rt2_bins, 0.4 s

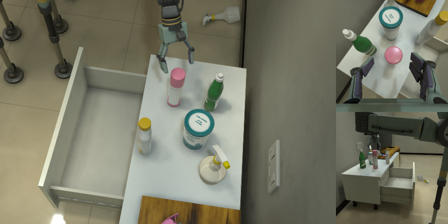R 553 -621 642, 9 -52 -85, -99 -17 0, 89. Camera 276 -1373 1779, 16 45 -88, 98 -21 7

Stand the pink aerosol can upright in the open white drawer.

0 132 117 97 128 128 128 94
